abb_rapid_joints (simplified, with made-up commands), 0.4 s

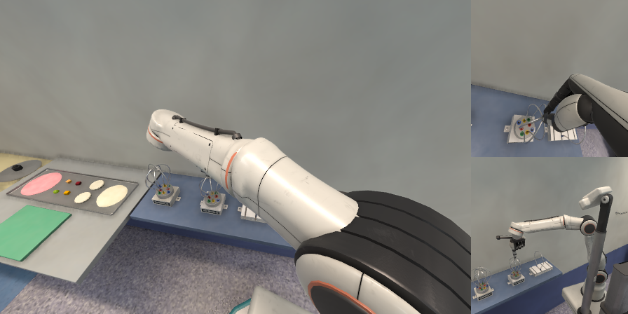R joints -66 12 90 -64 87 61, 407 474 239, 1 0 -100, 98 -19 1, 0, tips 21 58 177, 24 75 179, 9 62 97, -14 58 86, -30 57 78. Torso joints 474. Base. Camera 18 192 692, 71 31 -63, 40 -92 0
MoveAbsJ [-66.2,11.9,89.5,-63.6,86.9,61.5], v10, fine, tool0;
g_MoveTo 0.0;
Set_thumb [21.1,57.6,176.5];
Set_index [23.8,75.0,178.6];
Set_middle [9.1,62.5,96.8];
Set_ring [-14.1,58.3,85.7];
Set_little [-30.5,57.3,77.5];
Set_torso [474.1];
Set_base [0.0,0.0,0.0];

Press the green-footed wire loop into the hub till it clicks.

MoveAbsJ [-66.2,12.5,90.8,-63.3,85.4,62.9], v30, fine, tool0;
Set_thumb [23.2,74.6,170.2];
Set_index [26.7,57.8,171.7];
Set_middle [9.1,62.5,94.8];
Set_ring [-14.1,59.3,84.8];
Set_little [-30.4,57.3,76.7];
Set_base [-0.2,-0.2,0.0];
